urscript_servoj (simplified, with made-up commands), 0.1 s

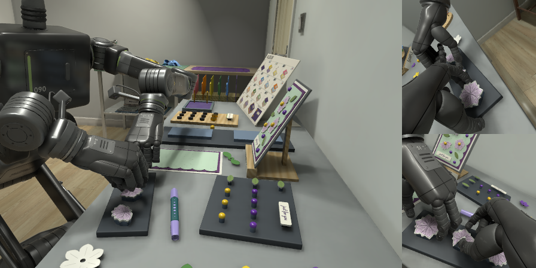R joints 72 50 -61 95 91 -49 2, 573 -145 42, -4 39 -92, 79 57 21, 11, tips 15 28 124, 15 66 126, 6 43 74, -10 40 66, -21 39 59. L joints 83 18 -75 91 71 -60 5, 524 -76 24, 3 -5 -100, -43 90 -6, 66, tips 15 -6 125, 24 -87 125, 6 -87 125, -10 -40 66, -22 -39 59. Torso joints 180. Base. Camera 956 -508 325, -50 80 -32, 84 54 3
right: servoj([1.2629, 0.8749, -1.0631, 1.6501, 1.5946, -0.8516, 0.0382])
right: rq_move(226)
right: set_thumb([0.015, 0.028, 0.124])
right: set_index([0.015, 0.066, 0.126])
right: set_middle([0.006, 0.043, 0.074])
right: set_ring([-0.010, 0.040, 0.066])
right: set_little([-0.021, 0.039, 0.059])
left: servoj([1.4504, 0.3194, -1.3003, 1.5914, 1.2305, -1.0458, 0.0904])
left: rq_move(79)
left: set_thumb([0.015, -0.006, 0.125])
left: set_index([0.024, -0.087, 0.125])
left: set_middle([0.006, -0.087, 0.125])
left: set_ring([-0.010, -0.040, 0.066])
left: set_little([-0.022, -0.039, 0.059])
set_torso([0.180])
set_base([0.000, 0.000, 0.0000])

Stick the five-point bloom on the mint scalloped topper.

right: servoj([1.2707, 0.8679, -1.0714, 1.6443, 1.5842, -0.8645, 0.0472])
right: rq_move(227)
right: set_thumb([0.013, 0.029, 0.124])
right: set_index([0.015, 0.065, 0.125])
right: set_middle([0.006, 0.043, 0.075])
right: set_little([-0.021, 0.039, 0.060])
left: servoj([1.4479, 0.3133, -1.3075, 1.5801, 1.2400, -1.0556, 0.0830])
left: set_thumb([0.015, -0.007, 0.125])
left: set_middle([0.007, -0.087, 0.126])
left: set_ring([-0.010, -0.041, 0.066])
left: set_little([-0.021, -0.039, 0.060])
set_base([0.000, 0.000, 0.0002])
